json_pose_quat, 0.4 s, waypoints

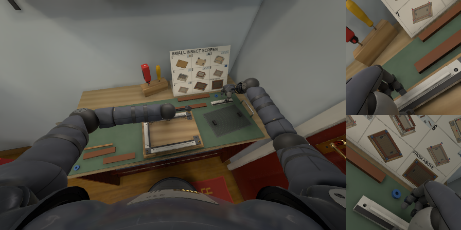R 671 -350 875, 0 0 -100, 98 19 0, 21, tips 15 22 124, 15 73 126, 6 43 74, -10 40 66, -21 39 59. L 527 31 860, 0 2 -100, -98 -20 0, 14, tips 15 -27 124, 16 -67 125, 6 -45 62, -10 -43 56, -22 -41 51. Base. Head 0 55. Camera 122 0 1455, 57 0 -82, 0 -100 0
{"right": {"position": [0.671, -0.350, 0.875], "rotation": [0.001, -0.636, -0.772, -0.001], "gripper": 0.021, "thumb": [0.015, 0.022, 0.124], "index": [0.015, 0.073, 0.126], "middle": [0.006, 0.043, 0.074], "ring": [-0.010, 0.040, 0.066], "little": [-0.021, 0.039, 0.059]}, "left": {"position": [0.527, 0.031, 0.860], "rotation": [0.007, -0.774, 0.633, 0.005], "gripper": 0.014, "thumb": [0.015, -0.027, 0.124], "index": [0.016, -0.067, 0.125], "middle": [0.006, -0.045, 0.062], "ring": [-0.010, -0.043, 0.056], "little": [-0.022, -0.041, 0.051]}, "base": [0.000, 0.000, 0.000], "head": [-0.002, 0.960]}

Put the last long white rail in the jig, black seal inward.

{"right": {"gripper": 0.024, "thumb": [0.015, 0.020, 0.124], "index": [0.015, 0.074, 0.126], "middle": [0.006, 0.044, 0.074]}, "left": {"position": [0.527, 0.031, 0.858], "rotation": [0.007, -0.774, 0.633, 0.006], "thumb": [0.015, -0.025, 0.124], "index": [0.015, -0.067, 0.125], "ring": [-0.010, -0.044, 0.056], "little": [-0.021, -0.041, 0.051]}}
